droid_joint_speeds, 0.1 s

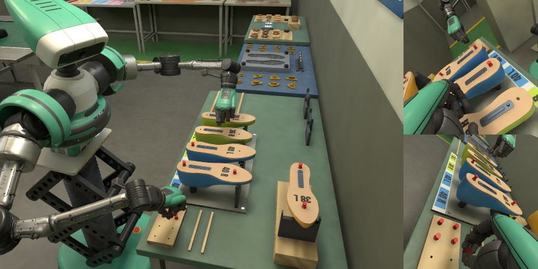R joints 34 67 -29 112 98 -65 -44, 449 -224 90, 3 7 -100, 34 94 7, 3, tips 15 38 124, 24 56 125, 7 56 125, -9 40 61, -20 39 55. L joints 80 50 -62 83 109 -84 -60, 530 196 169, -1 0 -100, 1 100 0, 13, tips 17 -27 107, 17 -66 108, 6 -43 74, -10 -40 66, -22 -39 59. Torso joints 234. Base. Camera 705 -804 802, -21 80 -56, 97 23 -3

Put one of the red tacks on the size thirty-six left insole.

[0.42, 0.02, 0.19, 0.09, 0.20, -0.45, 0.32, 1.00, 0.000, 0.000, 0.000, 0.000, 0.000, 0.000, 0.000, 0.000, 0.000, 0.001, -0.001, -0.015, -0.006, 0.001, -0.015, 0.00, -0.01, 0.00, -0.01, 0.00, 0.00, 0.00, 0.87, 0.000, 0.000, 0.000, 0.000, 0.000, 0.000, 0.000, 0.000, 0.000, 0.000, 0.000, 0.000, 0.000, 0.000, 0.000, 0.000, 0.000, 0.000, 0.00]
